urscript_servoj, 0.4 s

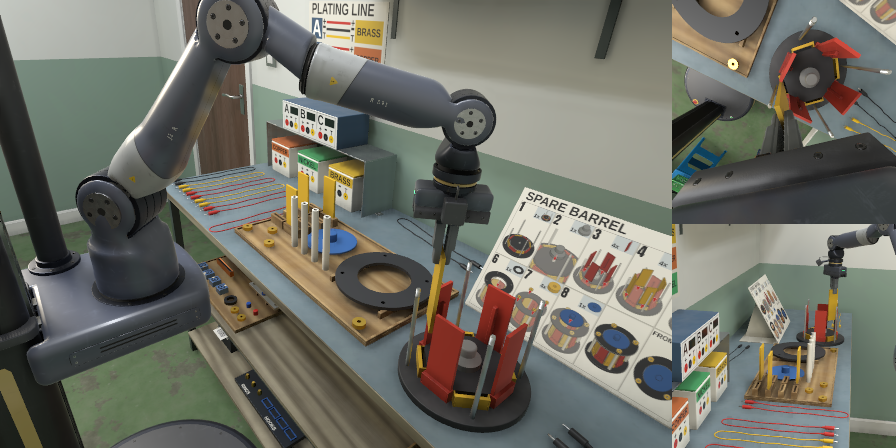R joints 47 44 59 0 77 -92, 438 -401 257, 0 1 -100, 71 -71 -1, 5. Torso joints 569. Base. Camera -72 -756 605, 56 70 -45, 79 -61 4
servoj([0.8155, 0.7671, 1.0325, 0.0023, 1.3489, -1.6040])
rq_move(244)
set_torso([0.569])
set_base([0.000, 0.000, 0.0000])

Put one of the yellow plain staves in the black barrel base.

servoj([0.8139, 0.8390, 1.1186, 0.0020, 1.1876, -1.6030])
rq_move(255)
set_base([0.000, 0.000, -0.0001])
